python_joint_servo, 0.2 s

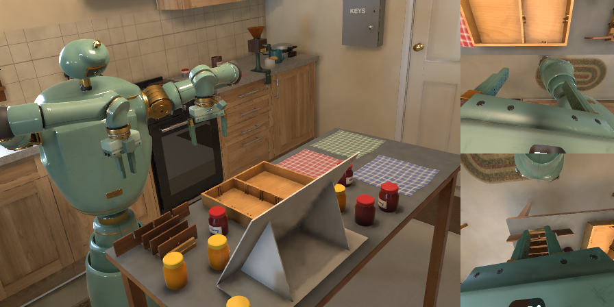R joints 121 11 -95 107 142 -100 104, 374 24 203, 0 0 -100, -36 93 0, 30. L joints 159 80 -128 135 153 -122 95, 325 338 217, 0 0 -100, 0 -100 0, 110. Torso joints 295. Base. Camera 1498 -209 716, -81 43 -40, 50 86 -9
right.servo_j([2.120, 0.184, -1.650, 1.865, 2.481, -1.749, 1.811])
right.gripper.move(0.030)
left.servo_j([2.770, 1.388, -2.238, 2.355, 2.671, -2.121, 1.662])
left.gripper.move(0.110)
torso.move(0.295)
base.move(0.000, 0.000, 0.000)

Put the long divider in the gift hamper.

right.servo_j([2.060, 0.178, -1.631, 1.839, 2.437, -1.780, 1.672])
